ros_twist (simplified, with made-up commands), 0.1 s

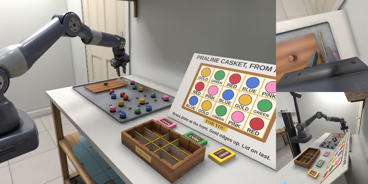R 772 200 82, 33 29 -90, 94 -14 30, 32. Base. Camera 9 -754 393, 65 68 -34, 72 -69 1

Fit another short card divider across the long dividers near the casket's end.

twist: {linear: {x: 0.004, y: 0.009, z: -0.006}, angular: {x: 0.00, y: 0.00, z: 0.04}}
gripper: {position: 0.032}
cmd_vel: {linear: {x: 0.000, y: 0.000}, angular: {z: 0.00}}
